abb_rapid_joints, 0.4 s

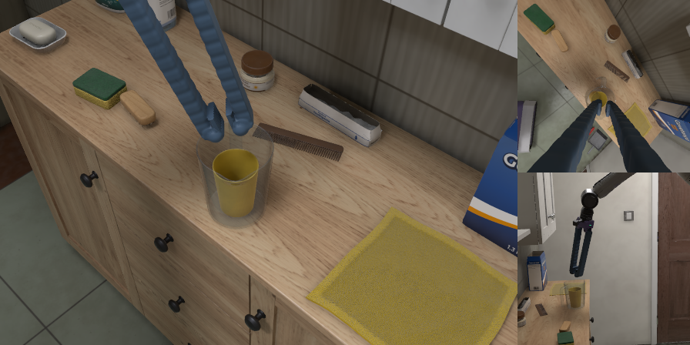R joints 52 38 87 -17 41 -41, 496 -735 210, 0 -31 -95, 0 -95 31, 12. Torso joints 197. Camera -92 -752 744, 67 -4 -74, -5 -100 1
MoveAbsJ [52.4,38.3,87.2,-17.1,41.1,-40.9], vmax, fine, tool0;
g_MoveTo 12.4;
Set_torso [197.1];

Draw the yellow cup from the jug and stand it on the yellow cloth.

MoveAbsJ [52.1,39.9,87.6,-21.5,37.2,-36.6], vmax, fine, tool0;
